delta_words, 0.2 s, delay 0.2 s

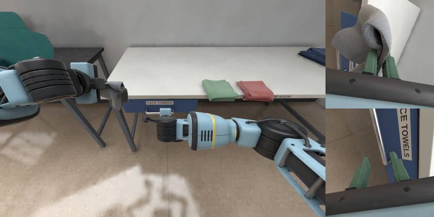R 9 446 376, -2 62 78, 0 -78 62, 38. L -225 241 362, -1 57 82, -1 -82 57, 11. Base. Head 0 46. Camera 1183, 0 72 70, 100 0 0

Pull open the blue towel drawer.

R left 24 down 12 away 18 tipaway 0 L right 0 tipaway 0 close 5 B500500500 E500500
